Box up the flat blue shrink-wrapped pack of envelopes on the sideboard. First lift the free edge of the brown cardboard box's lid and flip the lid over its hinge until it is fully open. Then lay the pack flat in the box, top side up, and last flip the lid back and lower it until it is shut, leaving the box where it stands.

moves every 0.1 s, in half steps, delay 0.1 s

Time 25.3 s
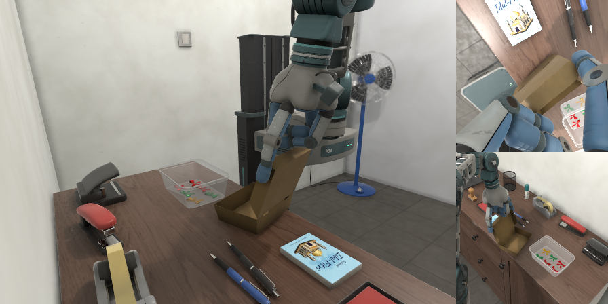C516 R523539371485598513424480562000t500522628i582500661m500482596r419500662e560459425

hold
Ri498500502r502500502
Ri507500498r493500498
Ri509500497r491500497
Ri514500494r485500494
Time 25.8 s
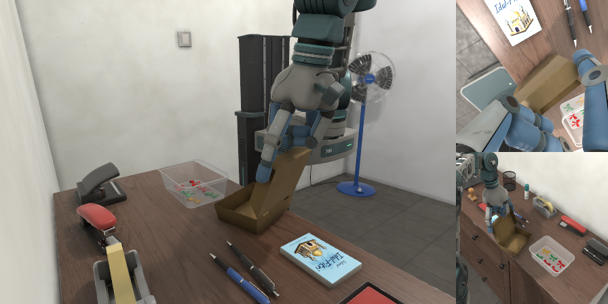C516 R523539371484598513425480562000t500522628i585500661m500482596r417500662e561459424

Ri512500495
Ri511500495r487500494
Ri510500495r489500494
hold
hold
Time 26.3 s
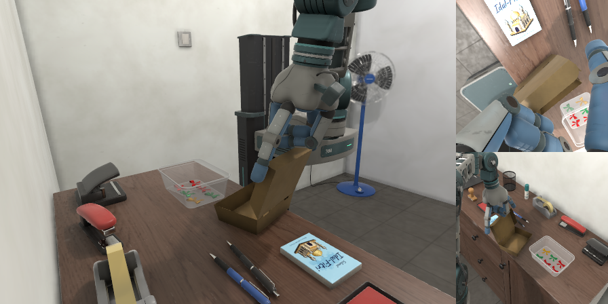C516 R523539371484598513425480562000t500522628i600500654m500482596r399500654e561459424

R524500481500498500500
R548500459500492500500
R560508440500476496500
R556516434498458489500
R538522442498446485500
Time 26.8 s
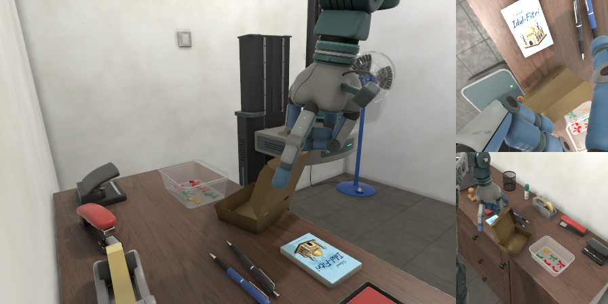C516 R531539363484598512419481556000t500522628i605500652m500482595r395500652e563462420

R519526454497440483500
R505528462496438481500
R500530465496438481500
R501530467496438481500
R503530466496438481500
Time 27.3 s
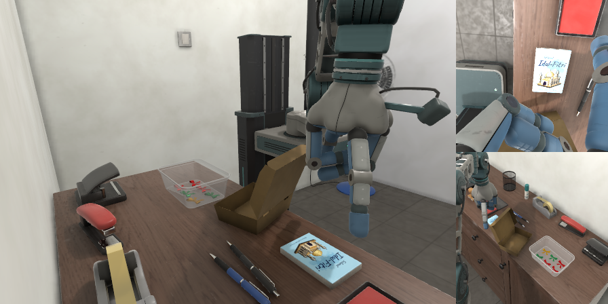C516 R537547351494600505400494506000t500522628i605500652m500482595r395500651e559465415

R502530464496438481500
R500530465496438481500
R500526472497446483500
R499520479497460488500
R500510488498478492500
